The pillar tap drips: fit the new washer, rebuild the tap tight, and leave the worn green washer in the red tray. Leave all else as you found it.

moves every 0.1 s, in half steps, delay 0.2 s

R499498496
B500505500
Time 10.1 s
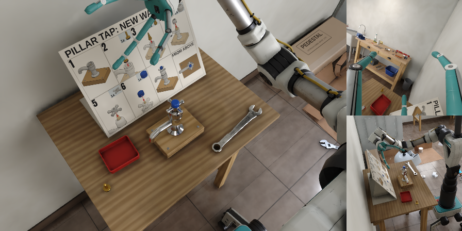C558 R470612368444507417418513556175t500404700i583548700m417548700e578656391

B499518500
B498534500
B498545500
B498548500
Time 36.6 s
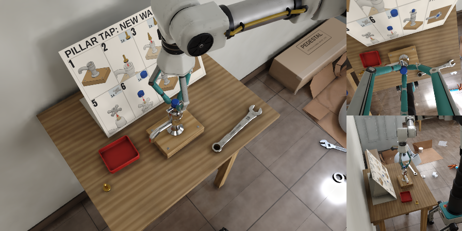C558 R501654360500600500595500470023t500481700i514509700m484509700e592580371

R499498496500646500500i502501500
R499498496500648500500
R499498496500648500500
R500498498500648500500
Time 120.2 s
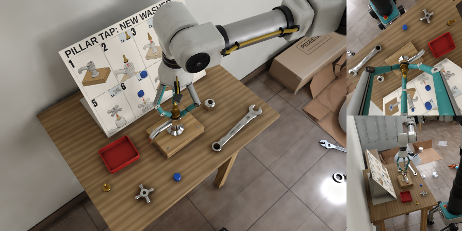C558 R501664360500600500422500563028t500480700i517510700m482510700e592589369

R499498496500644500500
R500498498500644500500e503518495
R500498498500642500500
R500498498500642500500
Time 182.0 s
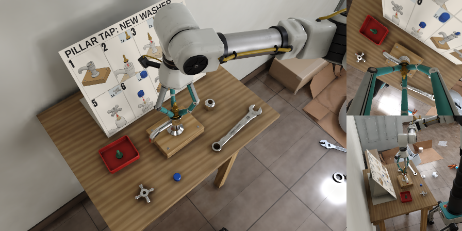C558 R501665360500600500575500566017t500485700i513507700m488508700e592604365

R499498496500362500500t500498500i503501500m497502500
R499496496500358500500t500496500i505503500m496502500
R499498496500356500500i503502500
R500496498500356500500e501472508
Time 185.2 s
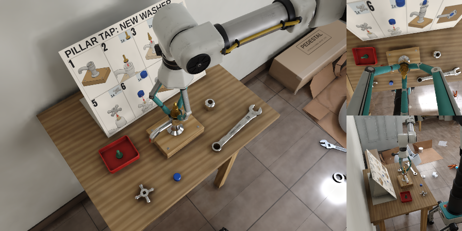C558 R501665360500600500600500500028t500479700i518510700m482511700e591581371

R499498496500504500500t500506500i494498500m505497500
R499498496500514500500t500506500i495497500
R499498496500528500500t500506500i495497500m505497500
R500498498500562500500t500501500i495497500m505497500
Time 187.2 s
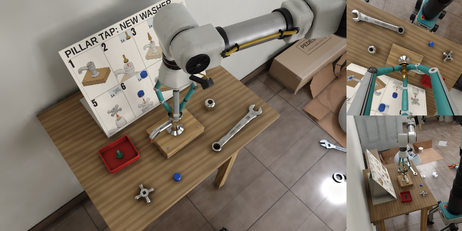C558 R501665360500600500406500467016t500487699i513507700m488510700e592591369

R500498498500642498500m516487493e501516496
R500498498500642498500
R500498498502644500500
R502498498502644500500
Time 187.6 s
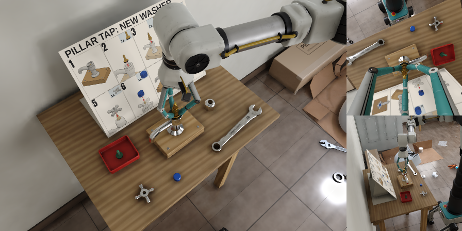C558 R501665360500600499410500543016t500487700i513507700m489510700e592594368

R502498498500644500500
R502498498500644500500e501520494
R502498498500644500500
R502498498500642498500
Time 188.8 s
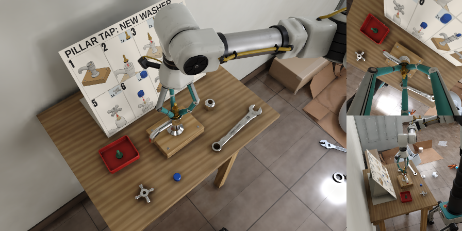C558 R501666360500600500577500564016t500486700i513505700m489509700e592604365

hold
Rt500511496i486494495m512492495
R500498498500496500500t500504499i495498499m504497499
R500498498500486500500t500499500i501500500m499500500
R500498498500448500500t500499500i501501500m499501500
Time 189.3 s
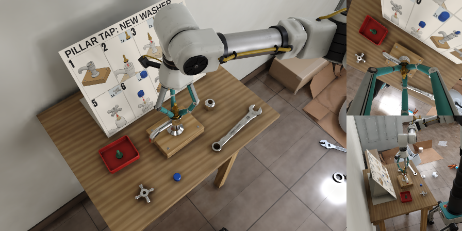C558 R501666360500600500578500563016t500485700i514505700m489509700e592604365

R499498496500408500500t500498500i502501500m498502500
R499498496500378500500t500498500i503502500m497502500e504472509
R499498496500364500500t500495500i505503500m495502500
R499496496500358500500t500497500i503503500m496501500
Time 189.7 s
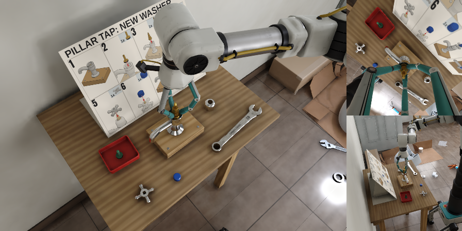C558 R501666360500600500548500588022t500482700i516507700m487510700e592602366

R499498496500356500500m497500500
R500498498500354500500i499501499
R500498498500354500500e506472509
R500498498500356500500m500499500
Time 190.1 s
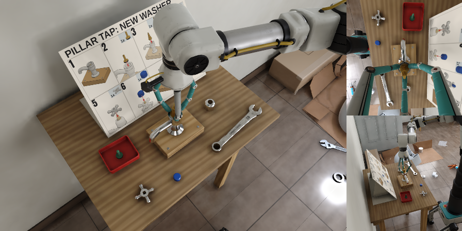C558 R501666360500600500472500596029t500479700i518510700m482511700e592598367

R499498496500356500500
R499498496500356500500
R499496496500354500500
R500496498500354500500
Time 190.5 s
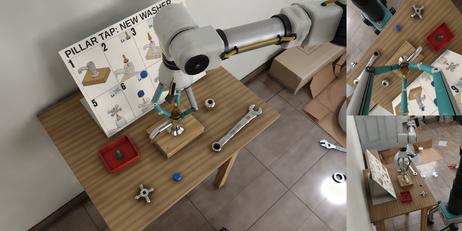C558 R501666360500600500412500547028t500479700i518510699m482510700e592594368

R499498496500356500500e501476506
R500498498500356500500
R499498496500356500500
R499498496500354500500
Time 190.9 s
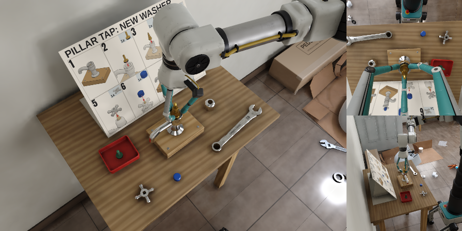C558 R501666360500600500405500470028t500479700i518510699m482510700e592591369

R500498498500354500500
R500498498500354500500e499478504
R500496498500356500500
R499496496500356500500
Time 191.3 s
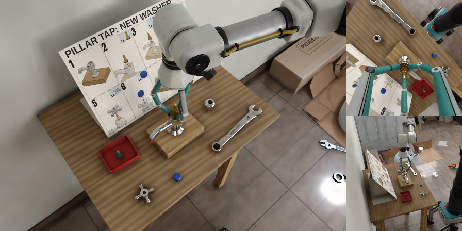C558 R501666360500600500455500411028t500479700i518510699m482510700e592588369

R499498496500356500500
R499498496500356500500
R500498498500354502500e505482503
R500498498500354502500
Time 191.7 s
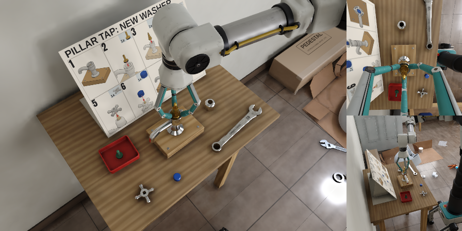C558 R501666360501600500532500405028t500479700i518510699m482510700e591585370

R502498498500354500500
R499496496500356500500
R499496496500364500500
R499498496500400500500
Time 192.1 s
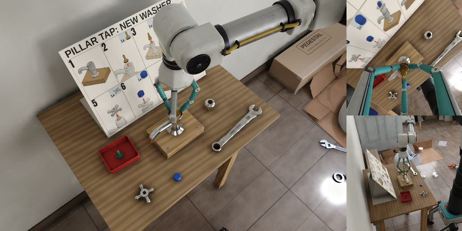C558 R501666360500600500590500457028t500479700i518510699m482510700e591582370

R500498498500442500500
R500498498
hold
hold
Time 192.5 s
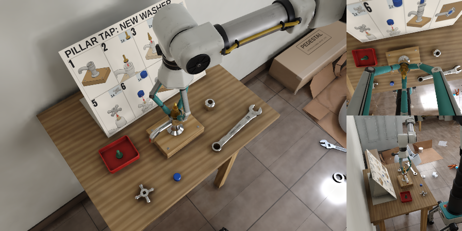C558 R501666360500600500600500498028t500479700i518510699m482510700e591582370

hold
Rt500504499i498499500m503498499
R499498496500506500500t500507499i496498500m505497499
R499498496500514500500m505497500
R499498496500528500500t500504500i496498500m504498500e506496501
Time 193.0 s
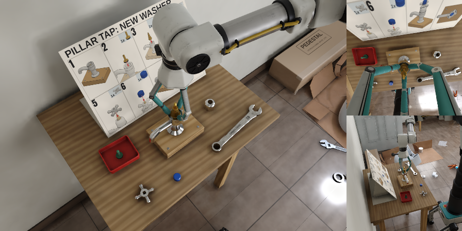C558 R501666360500600500600500499024t500482699i517509699m484509699e591582370

R502498498502562500500t500499500i496498500m504498500
R502498498502598500500i496498500m501500500
R500498498502626500500t500504499i497499499m504497499
R500498498500638500500t500510497i493497497m509493496
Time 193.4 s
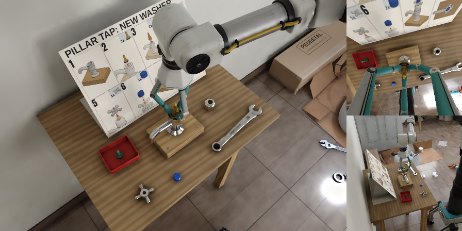C558 R501666360500600500598500479018t500484700i513507700m488508700e591582370

R499498496500642500500t500512496i491496496m511490495e506512499
R500498498500644500500t500510497
R500498498500646500500m511489495
R500498498500646500500i491496497
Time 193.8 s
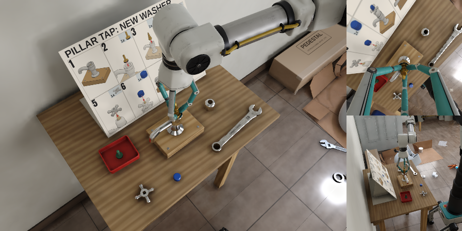C558 R501666360500600500558500418016t500485699i512506699m488509700e591584370

R500498498502646500500
R500498498502646500500
R500498498502646498500i491496497m511488495e502514498
R500498498500646498500t500510497i489495496m512486494
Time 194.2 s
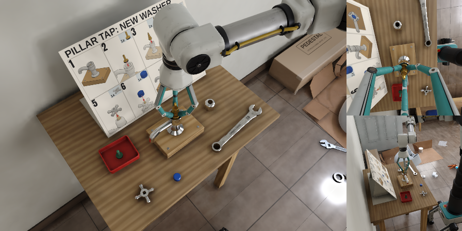C558 R501666360500600500482500402016t500486699i512506699m488509700e592587370

R500498498500646500500t500511497i487494495m514485493
R502498498500646500500t500512496i486493494m515484492
R502498498500646500500
R502498498500646498500i486494495m514484493e503518495
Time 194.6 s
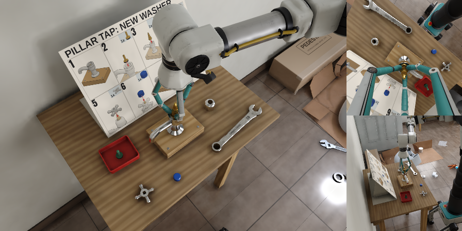C558 R501666360500600500417500445016t500486699i512507699m488509700e592590369

R502498498500646498500
R502498498500646498500
R502498498500644500500
R502498498500644500500e503518495
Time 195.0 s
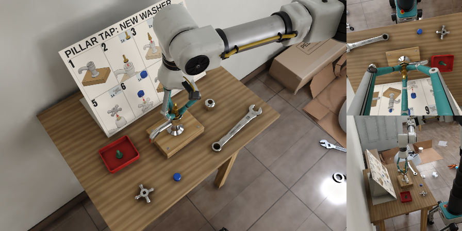C558 R501666360500600500402500521016t500486699i512507699m488509700e592593368

R502498498500646500500
R502498498500646500500i486494495m514483492
R502498498500646500500
R502498498500646500500e501522494
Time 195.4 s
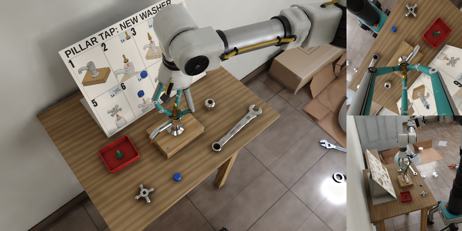C558 R501666360500600500447500585015t500486699i512507699m488508700e592597367

R502498498500646500500
R502498498500638500500
R501498496500602500500
hold
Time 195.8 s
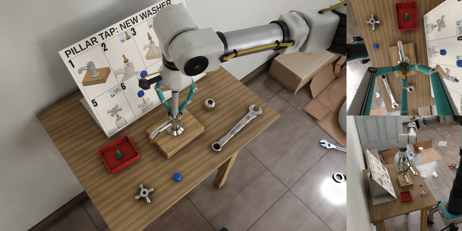C558 R501666360500600500524500597015t500485699i511506699m487507700e592601366

hold
hold
Ri487496495
hold
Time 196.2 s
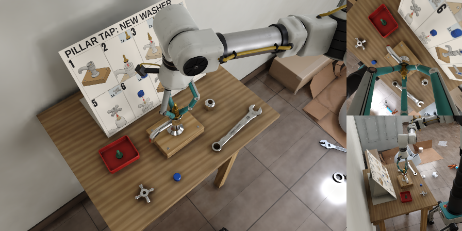C558 R501666360500600500555500583015t500485699i511506699m487507700e592602366

R501496496t500509497i490497496m511488494
Rt500503499i497499499m504496498
Rt500499500i501500500m499500500
R501496496500496500500t500499500i501501500m498501500
Rt500498500i501501500
R499496496t500498500i501501500m497502500
R499494496t500495500i504503500m494503500
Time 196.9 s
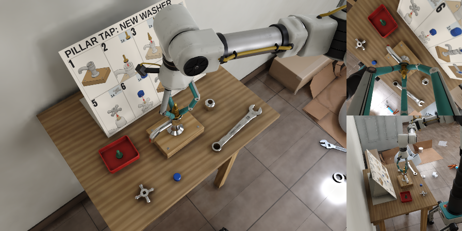C558 R501666360500600500555500584019t500483699i514507699m486508700e592602366

R499486496500500500500t500491500i508506500m492505500
R498474498500502500500t500493500i507505500
R498452498
R500432498500500500500
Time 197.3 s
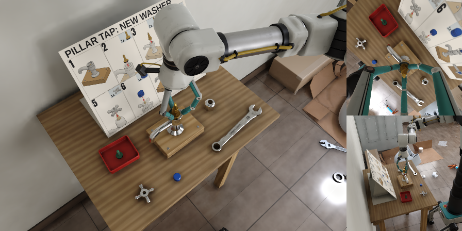C558 R501665360500600500554500584035t500475699i520512699m479512700e592602366

R503424495500488500500
R509430496500470500500e508458513
R526444499500442500500
R545464500500418498500
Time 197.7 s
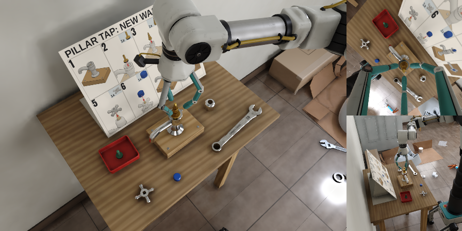C558 R501655360500600500552500585040t500474699i522513699m477513700e592597367

R557484500500400498500
R561498501500390500500
R559510502500386500500
R557516500500384500500
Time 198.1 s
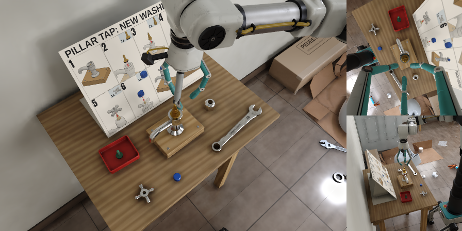C558 R508650360500600500511500599040t500474699i522513699m477513700e599593369

R555520500500382498500
R553520499500382498500
R549522500500382498500e556488496
R547522500500382500500
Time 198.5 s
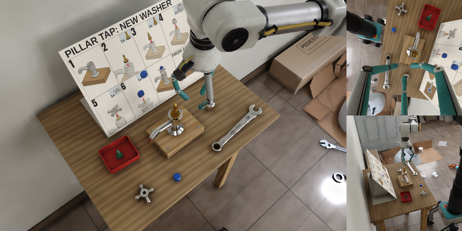C558 R517653361500600500449500586040t500474699i522513699m477513700e609592368

R547522500500382500500
R545522500500382500500
R545524500500382500500
R543524501500382500500
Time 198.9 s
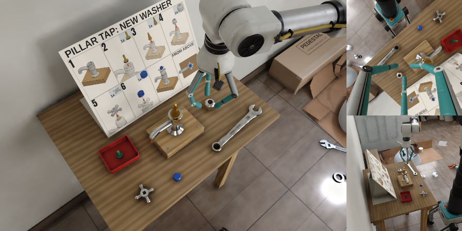C558 R525657361500600500408500538040t500474699i522513699m477513700e617591367

R543526501500382498500
R542526499500382500500
R542528499500382500500e547490488
R543528501500382500500e547488488
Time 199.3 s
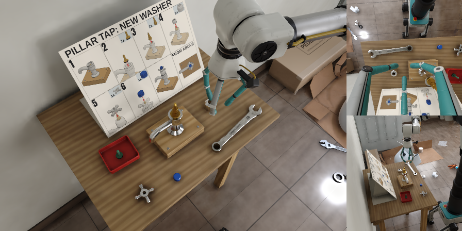C558 R532661362500600500403500475040t500474699i522513699m477513700e624590366

R543530501500382500500e547486488
R541530501502382500500
R543532501502382500500
R543534501500382500500
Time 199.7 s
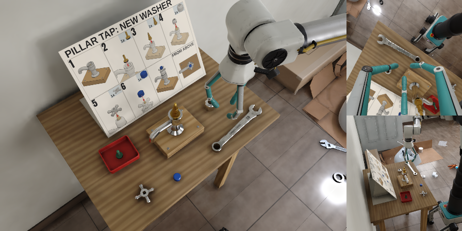C558 R539666362500600499438500421040t500474699i522513699m477513700e631589364

R545536500500382500500
R544540498500382500500
R542542499500388500500
R538542499500396500500
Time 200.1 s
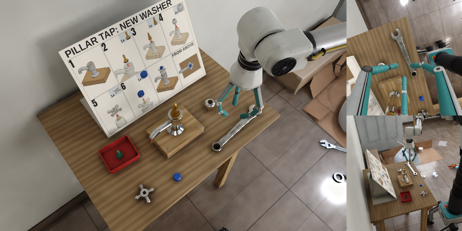C558 R546672363500600500498500400040t500474699i522513699m477513700e637588361

R535542500500410500500
R526538499500426500500
R518532499502444500500
R510524498502462502500
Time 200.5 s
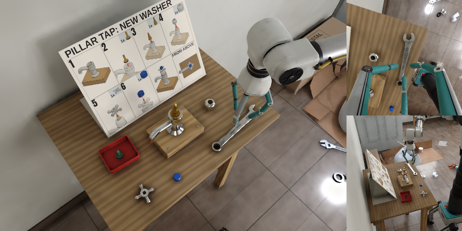C558 R552679363500600500552499414040t500474699i522513699m477513700e641589359

R506514497500478500500
R501506496500490500500
hold
hold
